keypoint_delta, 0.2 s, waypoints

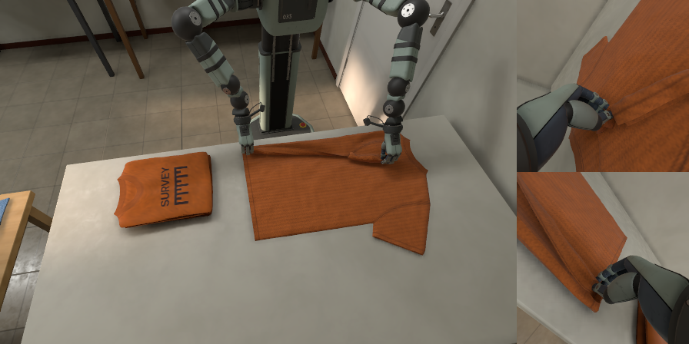R -49 890 674, 1 100 -1, 16 -2 -99, 0, tips 15 36 102, 18 48 105, 4 48 105, -11 43 102. L 468 888 621, -1 100 0, -17 0 99, 0, tips 14 -37 103, 18 -50 105, 4 -46 104, -10 -43 103. Base. Camera 1701, -1 84 54, 100 2 0

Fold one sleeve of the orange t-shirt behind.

R500500499t503528483i499479490m500489495r500500500 L500500499501501500501501500t503472482i499522490m500508496r500500500 B500500500
